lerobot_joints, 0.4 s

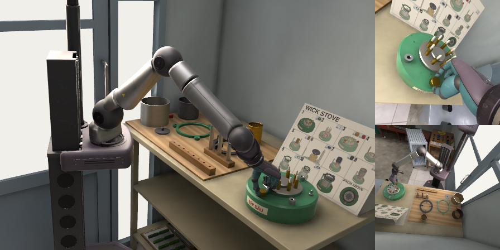R joints 42 46 -6 76 50 44 -83, 556 -372 85, 0 1 -100, 100 8 0, 12, tips 10 27 124, 17 64 126, 7 44 64, -10 41 57, -22 41 52. Torso joints 616. Base. Camera 6 -1458 776, 23 90 -37, 97 -22 6
{"j1.pos": 42.4, "j2.pos": 46.2, "j3.pos": -6.0, "j4.pos": 75.6, "j5.pos": 50.0, "j6.pos": 44.3, "j7.pos": -83.0, "grip.pos": 13, "thumb_x.pos": 10.0, "thumb_y.pos": 26.8, "thumb_z.pos": 123.7, "index_x.pos": 16.9, "index_y.pos": 64.2, "index_z.pos": 125.5, "middle_x.pos": 6.6, "middle_y.pos": 44.3, "middle_z.pos": 63.8, "ring_x.pos": -9.6, "ring_y.pos": 41.5, "ring_z.pos": 56.9, "little_x.pos": -21.9, "little_y.pos": 41.4, "little_z.pos": 51.7, "t1.pos": 615.8, "forward.pos": 0.0, "left.pos": 0.0, "turn_left.pos": 0.0}

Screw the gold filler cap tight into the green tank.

{"j1.pos": 41.6, "j2.pos": 44.2, "j3.pos": -7.0, "j4.pos": 74.8, "j5.pos": 48.3, "j6.pos": 46.8, "j7.pos": -80.3, "grip.pos": 23, "thumb_x.pos": 12.8, "thumb_y.pos": 18.9, "thumb_z.pos": 123.8, "index_x.pos": 16.1, "index_y.pos": 72.8, "index_z.pos": 125.8, "middle_x.pos": 6.6, "middle_y.pos": 42.9, "middle_z.pos": 68.8, "ring_x.pos": -9.5, "ring_y.pos": 40.0, "ring_z.pos": 60.8, "little_x.pos": -21.0, "little_y.pos": 39.3, "little_z.pos": 54.5, "t1.pos": 615.8, "forward.pos": -0.1, "left.pos": 0.2, "turn_left.pos": 0.0}
